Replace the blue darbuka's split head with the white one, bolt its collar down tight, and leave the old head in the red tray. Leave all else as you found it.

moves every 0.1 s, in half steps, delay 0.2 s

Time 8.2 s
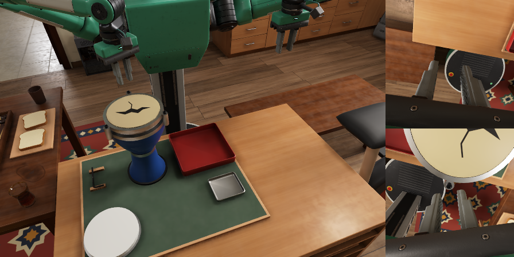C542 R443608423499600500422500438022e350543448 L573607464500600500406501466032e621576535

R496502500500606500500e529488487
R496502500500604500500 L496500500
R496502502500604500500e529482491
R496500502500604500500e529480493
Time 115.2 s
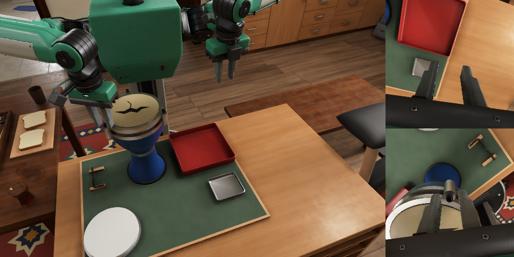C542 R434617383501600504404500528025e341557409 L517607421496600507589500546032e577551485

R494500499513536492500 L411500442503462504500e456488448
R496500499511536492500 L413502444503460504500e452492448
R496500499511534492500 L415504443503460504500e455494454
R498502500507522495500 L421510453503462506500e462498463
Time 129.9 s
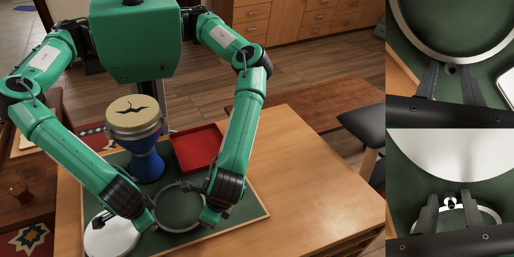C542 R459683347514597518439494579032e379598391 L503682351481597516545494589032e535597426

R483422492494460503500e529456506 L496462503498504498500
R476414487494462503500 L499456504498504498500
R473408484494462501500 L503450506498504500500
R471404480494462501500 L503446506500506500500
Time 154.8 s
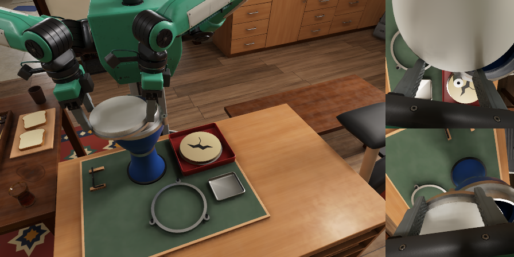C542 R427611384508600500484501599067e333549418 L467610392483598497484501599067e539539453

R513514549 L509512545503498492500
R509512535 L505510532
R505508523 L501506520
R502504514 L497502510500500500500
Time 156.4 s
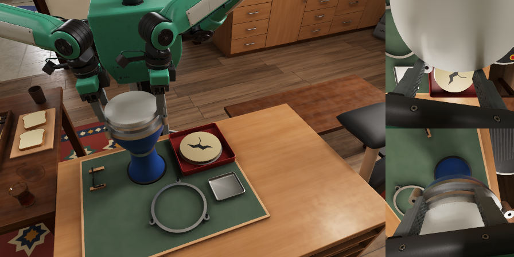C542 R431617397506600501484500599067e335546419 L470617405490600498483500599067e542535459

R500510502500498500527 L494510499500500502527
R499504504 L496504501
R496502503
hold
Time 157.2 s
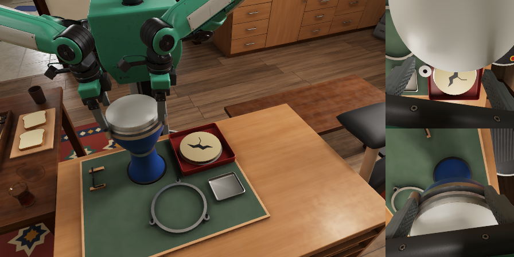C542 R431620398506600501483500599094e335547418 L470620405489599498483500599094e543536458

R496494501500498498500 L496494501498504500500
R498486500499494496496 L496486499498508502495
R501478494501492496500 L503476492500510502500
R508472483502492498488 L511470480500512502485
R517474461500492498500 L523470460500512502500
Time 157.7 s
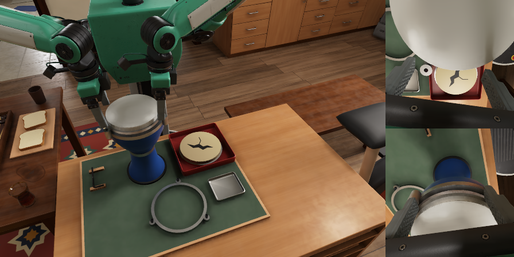C542 R431619397507600501481500598090e334547418 L470618405489599498486500599089e543536459

R528476443500492498486 L534472443500512502483
R536480428502494498500 L542478427500512500500
R541484421500494498486 L545482421498510500487
R541488417499492496500 L547490419498510502500
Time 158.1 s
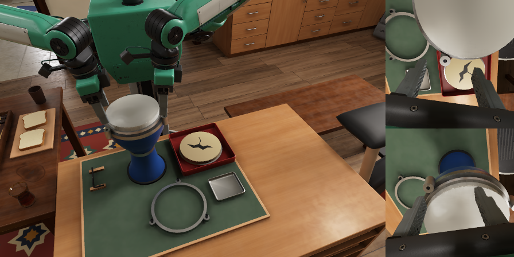C542 R434613390509600502475500597064e338548416 L475612397487599500495500600057e546539458

R543492417499492496492 L549494418498512502496
R543502417499492496500 L549506416500512500500e508540475
R545510417499492496500 L548514414500510500500e502542469
R543520419499494496500 L546522415500510500500e499548466
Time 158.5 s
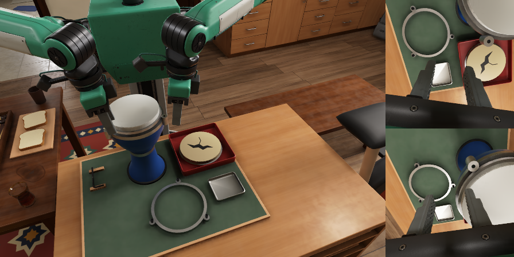C542 R444610372510599504470499595042e350551409 L486609380485599500503500600040e547546452

R544530425500494498500 L547526417498512502500e497554462
R539544436500492498500 L542534423498512502500
R533556447499492496497 L537544434498510500500
R523568462499494496500 L525558452498510500500
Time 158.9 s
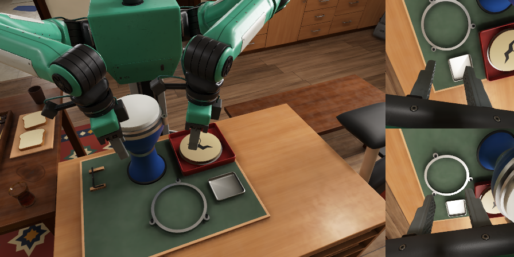C542 R454614355512599505465499594042e365557402 L497613361484599502512500599040e543554443

R511578476499494496500 L516570467498510500500
R505590491499492496500e538542482 L506584485500512502500
R500596500500492498500 L501594496500512502500
R497600507500492498500 L498602502498512500500
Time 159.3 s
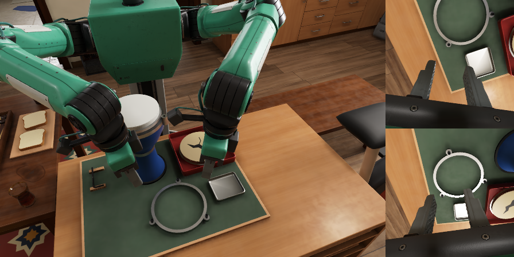C542 R459627346513599507460499592039e373567397 L504624350483599503519500598040e539565436

R497600507500494498500 L497604505498510500500
R495600505499494496500 L495602507500510502500
R497598505499492496497 L495600507500512502497
R495594505502492498500 L497598507500512502500
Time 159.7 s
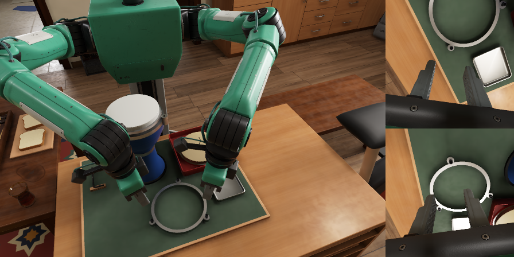C542 R460646346514599508455499589039e373576394 L504643349483598504527500596040e541576433

R497586505502492498500 L497592505500510502497
R497574505500494498497 L497578505500510502500
R499560504500494498496 L497564505500512500500
R498540502502492498500 L496544503500512500500
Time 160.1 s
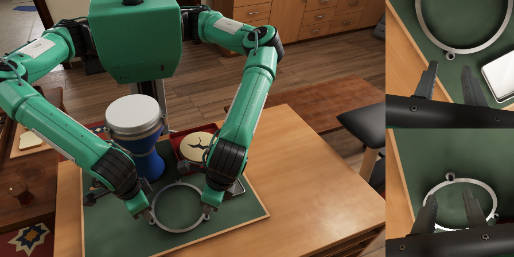C542 R459666347516598510450499587036e374587392 L504664350482598507535500594034e542587431

R498524502501492496500 L496528503500510502500
R496512503 L496512503500506502500
R496504503 L496504503500502500497
L498498502500500500497
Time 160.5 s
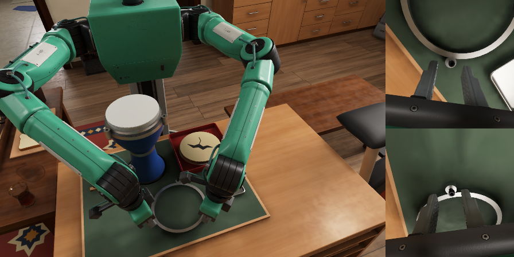C542 R460677347516598511445499584032e375593391 L504676351481598509542500591034e541594429

L498500502500500500497
hold
hold
hold
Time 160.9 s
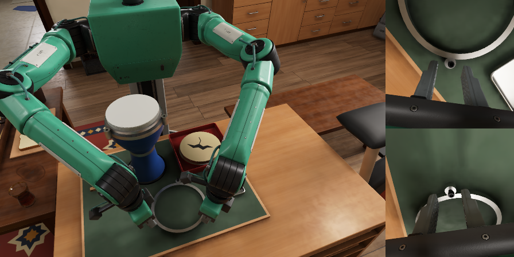C542 R460678347517598512445500583032e375594391 L504677351481598509544500590034e541594429

hold
R496506503 L498504502
R496512503 L498508502
R496520503 L500518502500500498500
R496526501 L500524500
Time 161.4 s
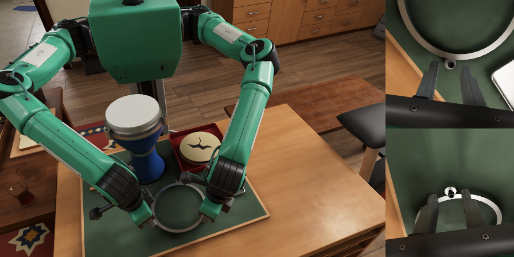C542 R459678347517598512445500583032e375594391 L504677351481598509544500590031e541594429

R496528501 L498524500
R496524501 L498522502
R496516503 L498516502
R498510502 L498510502
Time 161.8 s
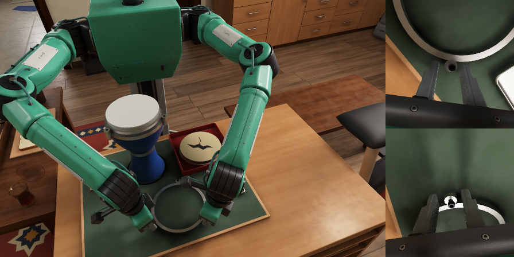C542 R459684347517598512445500583032e375597391 L504682351481598509544500590031e540597429

R498506502
L498502502
R496500503500500500468 L498500502500500498469
hold
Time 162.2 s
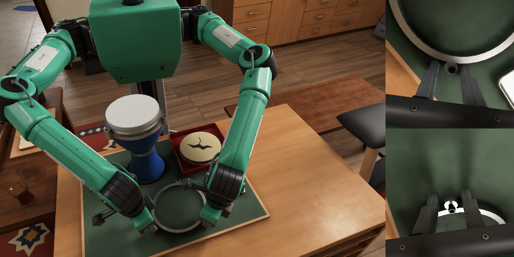C542 R459685347517598512445500583032e376598391 L504684351481598509544500590031e540598428

hold
hold
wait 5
R498496500 L498496500e505498503
R498488500 L498488500e507494505
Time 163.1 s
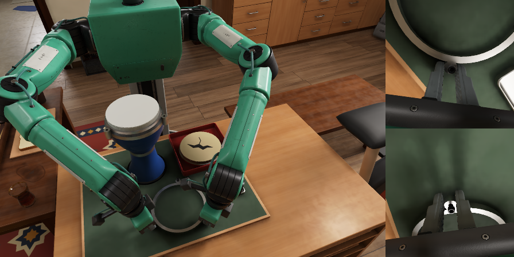C542 R459685347517598512445500583017e375598391 L504684351482598509544500590017e540598428

R498468500 L498466500500500500500
R498446502 L498446502
R500418500 L500418500
R500402500500498500500 L500400498
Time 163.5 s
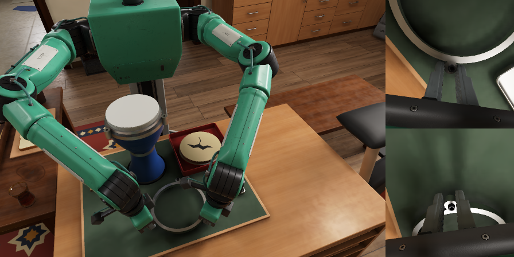C542 R459684347517598512445500583017e375596391 L504682351482598509544500590017e540595429

R500390498 L499390496
R500388498e525446508 L499388496
R500388498e530446510 L499388496
R500388498e532448512 L500388498
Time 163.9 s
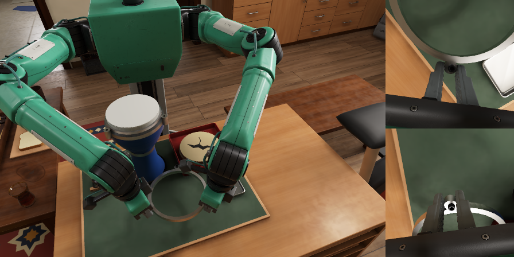C542 R460663346517598511445500584017e373586392 L505661350482598509544500590017e541585430

R498388500 L498388500
R498388502 L496388501
R496392503 L496392501
R496400503 L494398503
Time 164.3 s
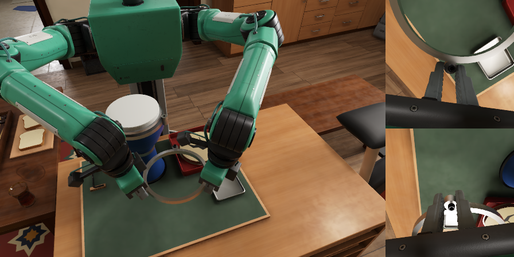C542 R460642346517598511445500583017e373574395 L505640349482598509544500590017e540574433

R493414509 L489414508
R486432518500498500500 L482430517500500500500
R475454534 L471454535e524470525
R462474548500494500500 L461474552500496500500e539468535
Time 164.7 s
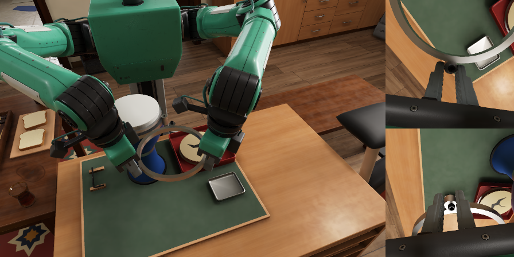C542 R460617346517598511445500583017e374565398 L505616350482598509544500590017e536566434

R456490557500490498500 L451490570500492502500e553470543
R452498561500486498500 L449498582500488502500
R453502563502482500500 L446502591502484500500
R453504563502478500500 L445502593502482500500
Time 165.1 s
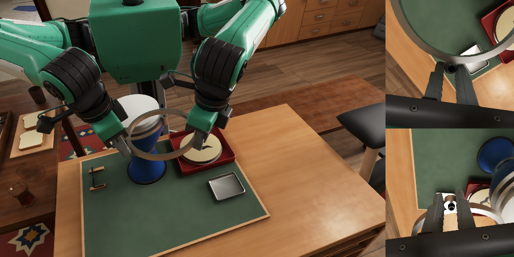C542 R453610355517598511442500582017e364560401 L498609360482598507540501592017e541557441

R453506563500478500500 L445502593502482502500
R454506563500480500500 L446504591502484502500
R458508559500484500500e479490511 L451506582502486500500
R461510552500488500500 L455508569502490500500
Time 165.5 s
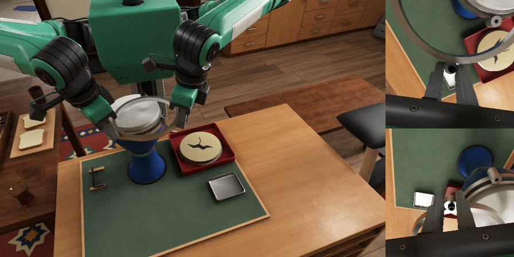C542 R444610368515598514431500573017e350559404 L487609379481598505527501596017e548550450

R466512543 L463510552
R471514535500496500500 L469510539
R479512523 L477508525
R486508516 L486506516
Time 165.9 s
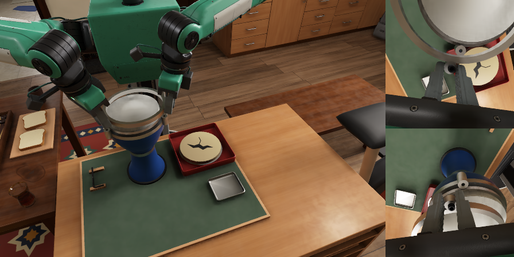C542 R436612379514598515425500567017e340559408 L478611393480598503518500598017e550545456

L493502509
R497502505
hold
L496500501
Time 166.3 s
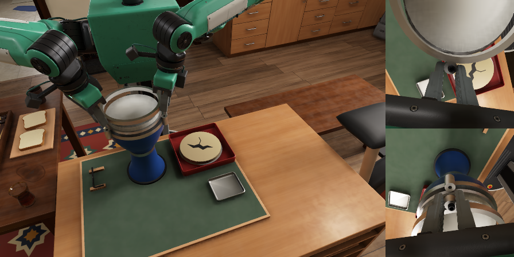C542 R434613382514598515425500566017e337559409 L475612397480598504519500598017e550544456

hold
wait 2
R498502500 L496502503
R498504500500498500500 L497502505500500500500
R500506500498496498500 L497504507498498500500
